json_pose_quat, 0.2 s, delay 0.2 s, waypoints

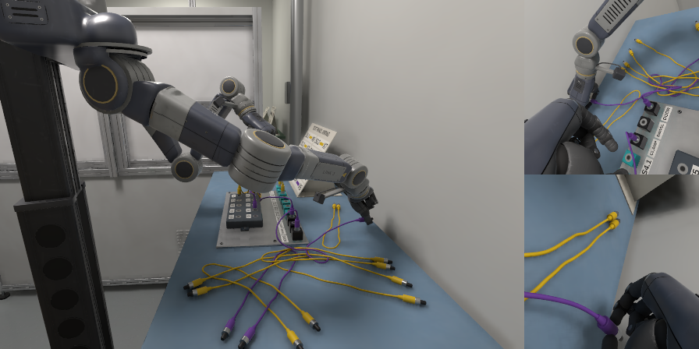R 711 -206 36, 45 -22 -87, 45 89 0, 3, tips 17 34 106, 19 59 108, 7 45 65, -10 43 57, -22 41 52. L 442 -10 222, 0 0 -100, -58 82 0, 11, tips 15 -29 124, 15 -65 126, 6 -43 74, -10 -40 66, -21 -39 60. Base. Camera 128 -837 405, 35 90 -26, 93 -36 -1
{"right": {"position": [0.711, -0.206, 0.036], "rotation": [0.252, 0.223, 0.940, -0.060], "gripper": 0.003, "thumb": [0.017, 0.034, 0.106], "index": [0.019, 0.059, 0.108], "middle": [0.007, 0.045, 0.065], "ring": [-0.010, 0.043, 0.057], "little": [-0.022, 0.041, 0.052]}, "left": {"position": [0.442, -0.010, 0.222], "rotation": [0.000, 0.302, -0.953, 0.001], "gripper": 0.011, "thumb": [0.015, -0.029, 0.124], "index": [0.015, -0.065, 0.126], "middle": [0.006, -0.043, 0.074], "ring": [-0.010, -0.040, 0.066], "little": [-0.021, -0.039, 0.060]}, "base": [0.000, 0.000, 0.000]}

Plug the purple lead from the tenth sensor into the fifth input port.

{"right": {"position": [0.694, -0.193, 0.080], "rotation": [0.179, 0.259, 0.949, -0.013], "gripper": 0.000, "thumb": [0.018, 0.039, 0.104], "index": [0.020, 0.053, 0.105], "middle": [0.007, 0.045, 0.064], "ring": [-0.010, 0.043, 0.056], "little": [-0.021, 0.041, 0.052]}, "left": {"position": [0.455, -0.022, 0.239], "rotation": [-0.047, 0.273, -0.961, -0.001], "gripper": 0.012, "thumb": [0.015, -0.028, 0.124], "index": [0.015, -0.066, 0.126], "ring": [-0.010, -0.040, 0.065]}}
